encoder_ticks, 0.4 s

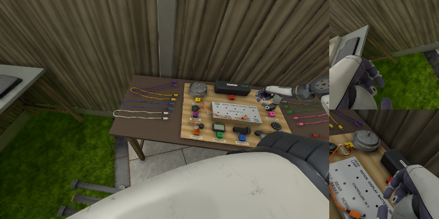R joints -48 52 58 89 99 -69 -34, 300 -623 961, 1 25 -97, 100 2 2, 5, tips 18 32 105, 19 60 106, 7 43 74, -10 40 66, -22 39 59. L joints -19 63 51 125 73 -92 12, 390 469 1137, 0 0 -100, -100 1 0, 10, tips 17 -29 107, 18 -65 108, 6 -43 74, -10 -40 66, -21 -40 59. Torso joints 773. Base. Head -22 55. Camera 117 -27 1474, 53 -22 -82, -38 -93 0
1501,2642,2711,3064,3173,1266,1659,5,18,32,105,19,60,106,7,43,74,-10,40,66,-22,39,59,1836,2762,2628,3467,2883,1000,2185,10,17,-29,107,18,-65,108,6,-43,74,-10,-40,66,-21,-40,59,773,0,0,2048,1796,2673

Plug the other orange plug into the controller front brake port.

1503,2560,2727,3246,2935,1322,1711,9,18,29,106,18,64,107,6,43,74,-10,41,66,-21,39,60,1836,2763,2627,3467,2884,1001,2186,10,17,-29,107,17,-64,108,6,-43,74,-10,-40,66,-21,-40,59,773,0,0,2048,1796,2673
